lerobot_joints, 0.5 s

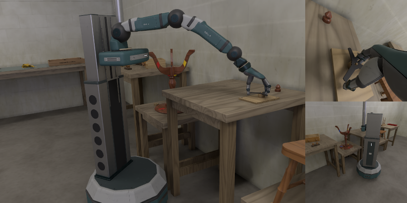R joints -9 75 54 14 0, 800 129 836, 0 0 -100, 99 15 0, 70, tips 15 10 127, 23 95 126, 6 94 126. Torso joints 706. Base. Camera 922 -1226 1154, -47 85 -26, 88 47 -6
{"j1.pos": -8.7, "j2.pos": 75.2, "j3.pos": 54.0, "j4.pos": 13.5, "j5.pos": 0.2, "grip.pos": 73, "thumb_x.pos": 15.0, "thumb_y.pos": 9.8, "thumb_z.pos": 126.6, "index_x.pos": 23.1, "index_y.pos": 95.3, "index_z.pos": 125.9, "middle_x.pos": 6.1, "middle_y.pos": 93.9, "middle_z.pos": 125.7, "t1.pos": 705.6, "forward.pos": 0.0, "left.pos": 0.0, "turn_left.pos": 0.0}

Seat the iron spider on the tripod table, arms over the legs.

{"j1.pos": -8.9, "j2.pos": 74.7, "j3.pos": 55.2, "j4.pos": 13.1, "j5.pos": 0.3, "grip.pos": 92, "thumb_x.pos": 15.0, "thumb_y.pos": -4.2, "thumb_z.pos": 124.8, "index_x.pos": 24.1, "index_y.pos": 99.3, "index_z.pos": 124.9, "middle_x.pos": 6.1, "middle_y.pos": 98.9, "middle_z.pos": 124.7, "t1.pos": 705.6, "forward.pos": -0.1, "left.pos": 0.0, "turn_left.pos": 0.0}
